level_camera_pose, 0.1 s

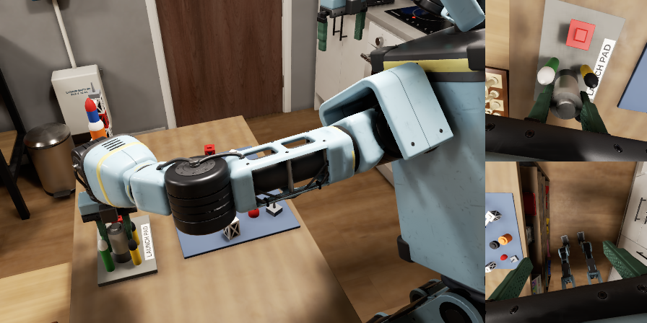R 229 425 1106, 0 100 0, 85 0 52, 110. L -318 689 698, -1 100 -2, 96 1 26, 39. Base. Camera 768, -3 58 81, 100 6 0
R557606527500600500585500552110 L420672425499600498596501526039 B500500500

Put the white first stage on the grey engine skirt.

L420672425499600498596501526050
